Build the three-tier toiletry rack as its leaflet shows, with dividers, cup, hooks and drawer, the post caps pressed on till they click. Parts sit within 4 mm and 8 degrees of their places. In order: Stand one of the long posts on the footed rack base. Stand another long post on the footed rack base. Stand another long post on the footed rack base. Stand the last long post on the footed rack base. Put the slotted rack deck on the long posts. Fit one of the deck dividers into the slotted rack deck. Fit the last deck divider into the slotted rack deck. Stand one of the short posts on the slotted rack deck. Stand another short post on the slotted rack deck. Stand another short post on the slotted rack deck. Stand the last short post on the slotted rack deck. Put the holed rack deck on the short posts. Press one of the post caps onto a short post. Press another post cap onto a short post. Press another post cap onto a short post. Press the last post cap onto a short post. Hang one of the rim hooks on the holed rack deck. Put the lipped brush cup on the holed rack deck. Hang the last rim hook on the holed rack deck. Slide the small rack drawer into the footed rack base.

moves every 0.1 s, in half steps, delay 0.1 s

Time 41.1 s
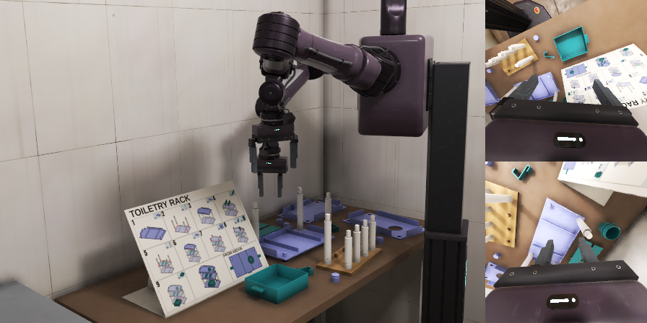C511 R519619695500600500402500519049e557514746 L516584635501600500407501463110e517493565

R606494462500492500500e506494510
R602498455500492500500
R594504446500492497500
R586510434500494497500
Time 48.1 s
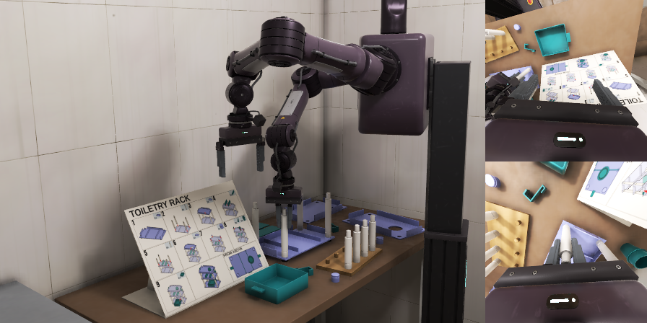C511 R526640677500600500402500522020e552529732 L493584625500600500414500449110e519496559

hold
R503498500500500500519
hold
hold
hold
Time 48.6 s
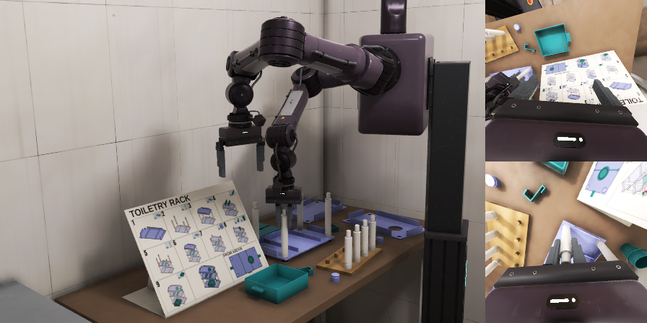C511 R526640677500600500402500522020e552529732 L493584625500600500414500449110e519496559

hold
hold
R501492501
R501472501
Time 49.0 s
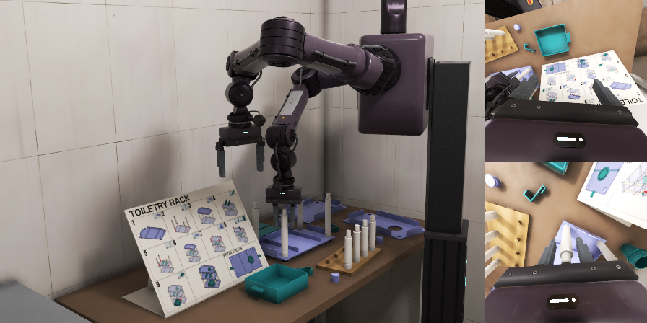C511 R526640677500600500402500522039e552528732 L493584625500600500414500449110e519496559

R503450500
R503432500
R507430507
R513444523500502500500
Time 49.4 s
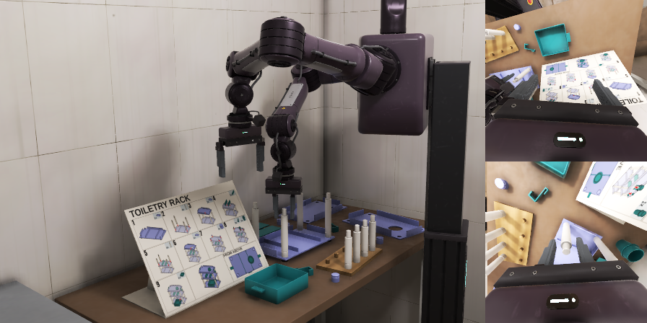C511 R526630677500600500402500522039e552523735 L493584625500600500414500449110e519496559

R521460545500504500500
R533472573500504500500 L503498503
R540480590500506500494
R545488596500506500500
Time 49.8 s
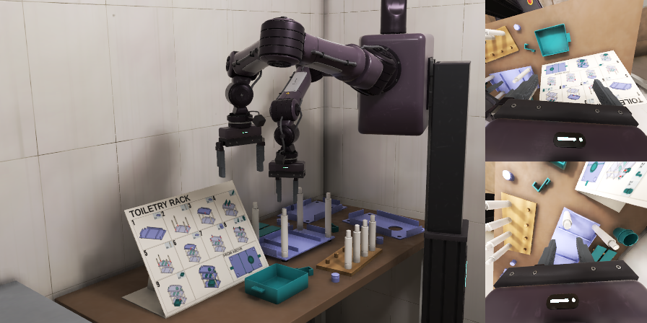C511 R531620689500600500403500525039e560515751 L493584625500600500414500449110e519496560

R545490596500506500500
R545492596500508500500
R544494595500510500500
R544496598501512499500e582486559
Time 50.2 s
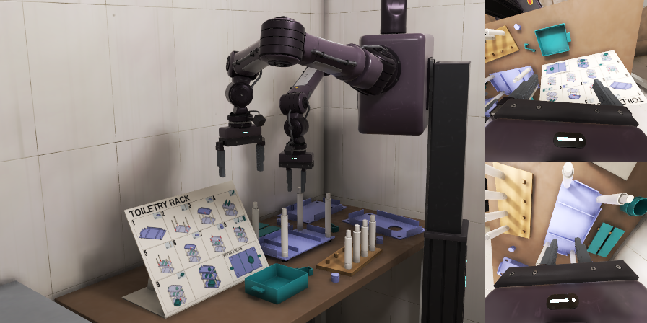C511 R541618711499600500405499531033e577511767 L493584626500600500414500449110e519496559

R542496599501514499500e586488552
R545498596500514500500e596498548
R547498598500514500500e605510543
R545498599501514499500e600512531
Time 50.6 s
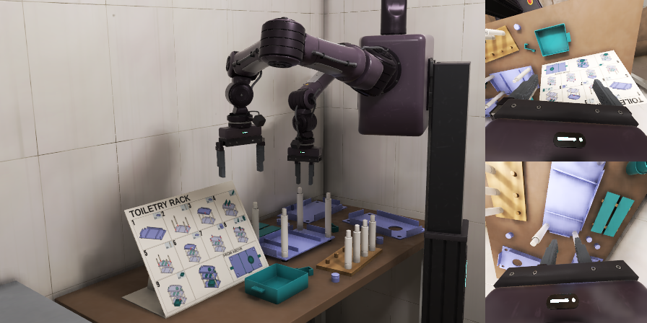C511 R549618729499600500408500539033e593510776 L493584626500600500414500449110e519496559

R544498598501516499500e601516523
R543498596500516500500e595516514
R545504596500514500500
R544512595501514499500
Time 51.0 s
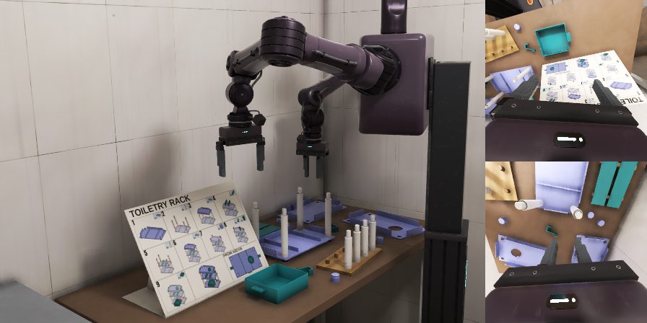C511 R560617754500600500414500551033e622514782 L493583626500600500414500449110e519496559

R543518593501514499500
R541526592500514500500
R539538589500512500500
R536552580500510500500
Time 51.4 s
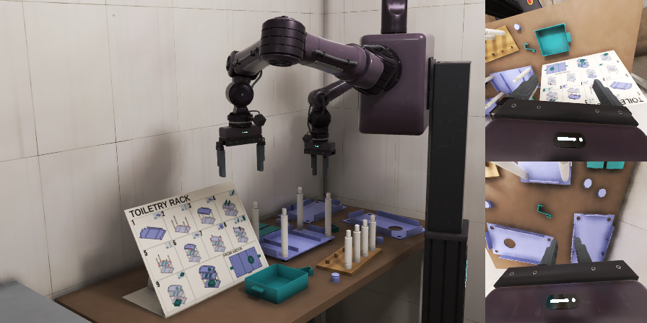C511 R569623775500600499420500560033e633516781 L493584626500600500414500449110e519496559

R533564570503508500500
R526578557503508500500
R520588544501508501500
R514590528501506501500
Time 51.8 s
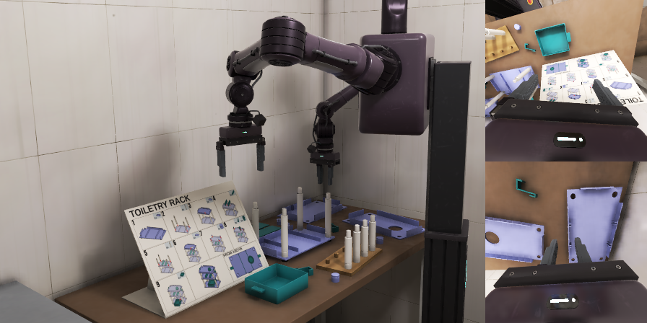C511 R575636789500600500423500564033e631518781 L494583626500600500414500449110e519496560

R508582515501504501500e456544499
R504560504501504501500
R504536499
R500514497
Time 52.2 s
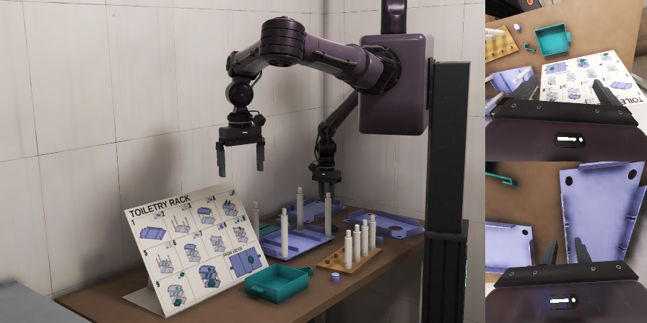C511 R577655794500600500426500567033e622527781 L493584626500600500414500449110e519496559

R500502497500500500500
hold
hold
hold
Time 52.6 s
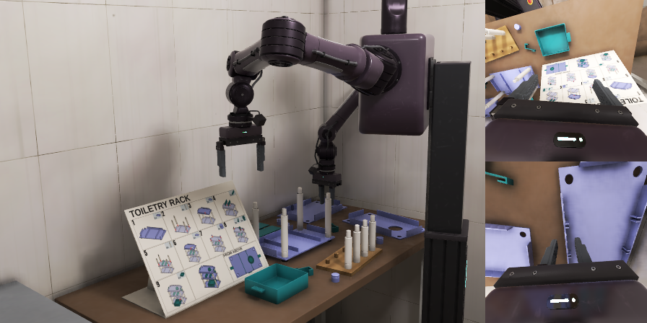C511 R577657794500600500426500567033e621527781 L493584626500600500414500449110e519496559

hold
R500496497
hold
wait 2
R500512497
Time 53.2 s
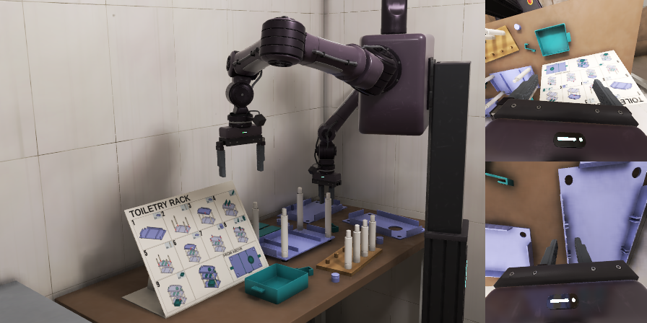C511 R577656794500600500426500567033e621527781 L493584626500600500414500449110e519496559

R502528496
R502534496
R500534497
R500530497
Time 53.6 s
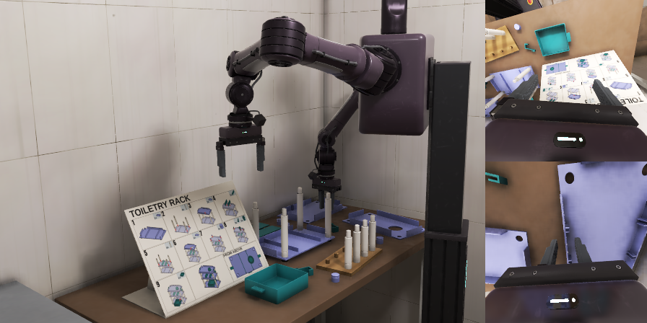C511 R576664793500600500426500567033e617531780 L493584626500600500414500449110e519496559

R501524499
R501514499
hold
hold
